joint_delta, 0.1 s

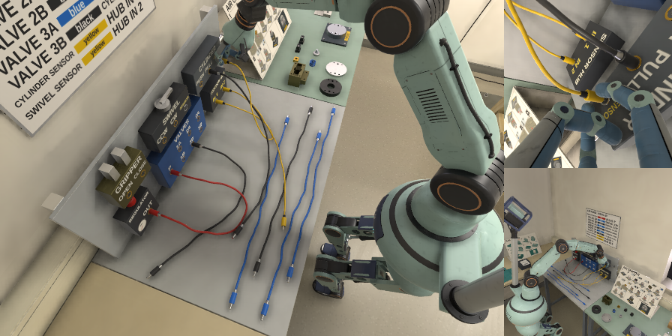R joints 24 32 68 18 49 -33, 635 -240 203, 42 0 -91, 91 0 42, 28, tips 0 28 102, 17 9 147, -17 10 147. Torso joints 216. Base. Camera 312 435 787, 17 -49 -86, -94 -34 1

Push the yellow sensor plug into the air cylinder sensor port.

R503486533507484489499t500500500i500500500m500500500 B500500500
